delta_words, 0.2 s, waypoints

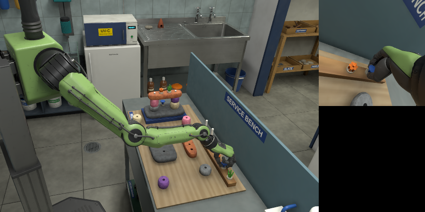R 330 851 854, 15 99 -7, 98 -16 -8, 13, tips 15 32 124, 23 60 125, 6 60 124, -10 40 61. Base. Camera 1767, 2 54 84, 100 -4 0

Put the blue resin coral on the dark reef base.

R up 6 close 12t502514496i499492498m500494498r500500497 B500500499
